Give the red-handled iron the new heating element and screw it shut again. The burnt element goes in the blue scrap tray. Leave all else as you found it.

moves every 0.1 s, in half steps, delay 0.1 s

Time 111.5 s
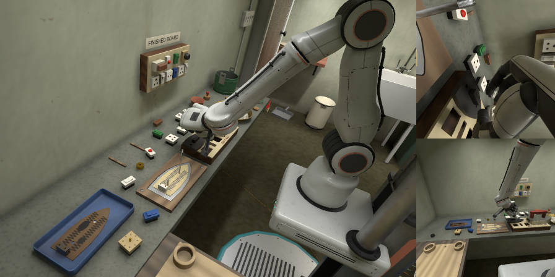C534 R515641463532573560411500546019t524538654i524595657m509562605r486557594l470556584e589509401

R499524504i500495500
R500522503t500502500i500495500
R500514500i501495500
Rt500502500i501495500
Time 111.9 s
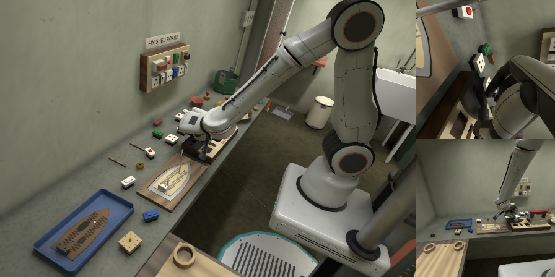C534 R515646463532573560412500547011t524543654i525589657m509562605r486557594l470556584e585511402

Rt500503500i501495500
R503498500t500504500i500495500
Rt500504500i500495500
Rt500504500i500498500
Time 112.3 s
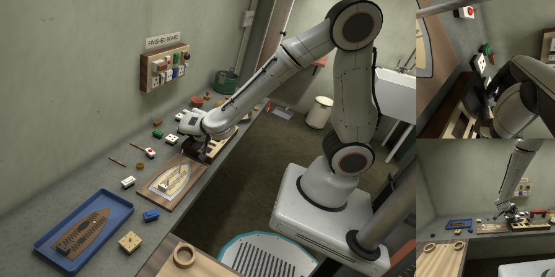C534 R514646463532574560412500547004t524547655i525583657m509562605r486557594l470556584e584511402

Rt500504500i500500499
Rt500504500
Rt500504500
Rt501506497i502491496m500500499r500500499l500500499
Rt502516491i503482490m500500496r500500496l500500497
Rt504524485i506474484m500499495l501500496
